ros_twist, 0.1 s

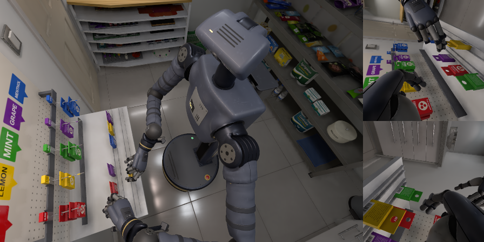R 461 103 151, 82 -3 -57, 3 100 -1, 62, tips 15 8 124, 24 85 125, 6 86 126, -10 40 66, -22 39 59. L 530 269 232, 66 -3 -75, 4 100 0, 75, tips 15 -2 125, 24 -92 126, 7 -92 126, -10 -40 66, -21 -39 60. Base. Camera 346 311 948, -23 -42 -88, -94 31 9

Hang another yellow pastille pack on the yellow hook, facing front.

right_twist: {linear: {x: -0.081, y: -0.011, z: -0.078}, angular: {x: 0.03, y: -0.15, z: 0.06}}
right_gripper: {position: 0.063}
right_thumb: {thumb_x: 0.000, thumb_y: 0.000, thumb_z: 0.000}
right_index: {index_x: 0.000, index_y: 0.000, index_z: 0.000}
right_middle: {middle_x: 0.000, middle_y: 0.000, middle_z: 0.000}
right_ring: {ring_x: 0.000, ring_y: 0.000, ring_z: 0.000}
right_little: {little_x: 0.000, little_y: 0.000, little_z: 0.000}
left_twist: {linear: {x: 0.000, y: 0.000, z: 0.000}, angular: {x: 0.00, y: 0.00, z: 0.00}}
left_gripper: {position: 0.076}
left_thumb: {thumb_x: 0.000, thumb_y: 0.000, thumb_z: 0.000}
left_index: {index_x: 0.000, index_y: 0.000, index_z: 0.000}
left_middle: {middle_x: 0.000, middle_y: 0.000, middle_z: 0.000}
left_ring: {ring_x: 0.000, ring_y: 0.000, ring_z: 0.000}
left_little: {little_x: 0.000, little_y: 0.000, little_z: 0.000}
cmd_vel: {linear: {x: 0.000, y: 0.000}, angular: {z: 0.00}}
